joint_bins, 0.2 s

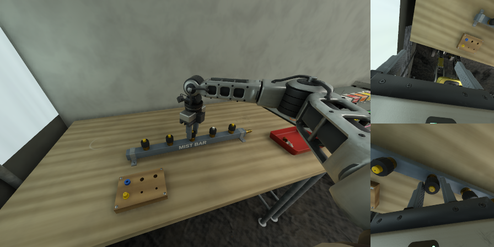R joints 94 40 -95 85 -86 87 -166, 508 -204 76, 0 0 -100, 52 -86 0, 35. L joints -17 137 43 87 135 -105 28, 380 300 373, 0 0 -100, 0 -100 0, 110. Torso joints 376. Base. Head -20 34. Camera 123 -30 417, 77 -28 -57, -34 -94 0

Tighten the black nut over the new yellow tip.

128 128 128 128 128 128 187 48 128 128 128 128 128 128 128 255 128 128 128 128 128 128
